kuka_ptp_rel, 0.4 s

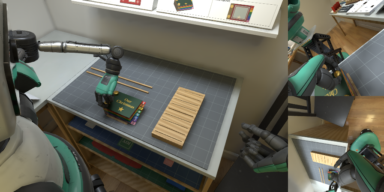R joints 60 66 -52 105 -69 67 -51, 500 -152 237, 18 97 -13, 1 -14 -99, 6, tips 15 32 124, 15 63 126, 7 44 74, -10 40 66, -21 39 60. L joints 67 75 -79 105 109 -100 -128, 316 333 70, 0 -1 -100, 93 38 -1, 15, tips 16 -32 123, 24 -62 125, 6 -63 125, -10 -40 59, -21 -40 54. Torso joints 284. Base. Camera 142 -237 667, 38 59 -71, 81 -59 -6

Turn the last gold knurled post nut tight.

R: PTP_REL {A1 0.07, A2 -0.12, A3 -0.03, A4 -0.08, A5 -0.08, A6 0.05, A7 0.06}
R: GRIP(6.4)
L: PTP_REL {A1 0.39, A2 -4.67, A3 -0.56, A4 3.20, A5 -10.74, A6 -9.21, A7 -16.54}
L: GRIP(16.8)
L: SET_thumb({thumb_x 0.2, thumb_y 10.5, thumb_z 2.7})
L: SET_index({index_x 0.6, index_y -5.1, index_z 1.6})
L: SET_middle({middle_x 0.0, middle_y -5.3, middle_z 1.8})
L: SET_ring({ring_x 0.1, ring_y 0.1, ring_z 1.2})
L: SET_little({little_x -0.4, little_y -0.1, little_z 1.3})
